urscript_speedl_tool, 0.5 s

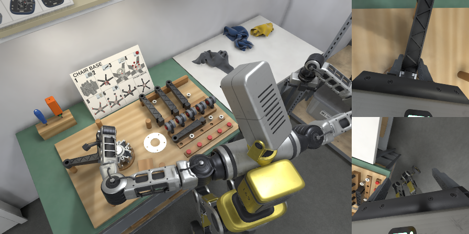R 576 867 748, 0 100 0, 96 0 -29, 110. L -382 1041 502, -40 91 -11, -32 -3 95, 37. Base. Camera 1124, 0 81 58, 100 1 0

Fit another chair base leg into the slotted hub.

speedl(in_tool([0.000, 0.000, 0.000, 0.00, 0.00, 0.00]), a=5) # right
rq_move(0) # right
speedl(in_tool([0.002, 0.001, -0.003, 0.00, 0.00, 0.00]), a=5) # left
rq_move(134) # left
set_base([0.000, 0.000, 0.000])
